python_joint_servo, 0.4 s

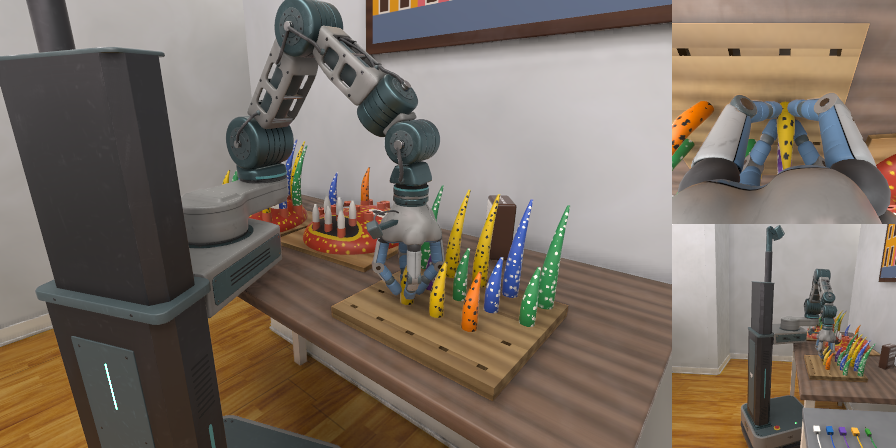R joints 9 99 30 108 0 42 -129, 100 -387 856, -1 0 -100, 94 34 0, 18, tips 0 -17 157, 20 0 157, 0 20 157, -17 0 157. Torso joints 588. Base. Camera -567 -506 1203, 88 34 -32, 35 -94 -3
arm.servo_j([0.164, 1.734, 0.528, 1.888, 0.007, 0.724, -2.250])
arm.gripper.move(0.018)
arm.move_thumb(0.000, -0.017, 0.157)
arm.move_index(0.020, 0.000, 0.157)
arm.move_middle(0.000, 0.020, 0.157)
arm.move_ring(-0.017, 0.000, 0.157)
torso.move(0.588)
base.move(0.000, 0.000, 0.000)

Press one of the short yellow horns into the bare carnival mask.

arm.servo_j([0.139, 1.730, 0.446, 1.906, 0.007, 0.788, -2.222])
arm.gripper.move(0.003)
arm.move_thumb(0.000, 0.000, 0.148)
arm.move_index(-0.004, 0.000, 0.143)
arm.move_middle(0.000, -0.006, 0.143)
arm.move_ring(0.003, 0.000, 0.144)
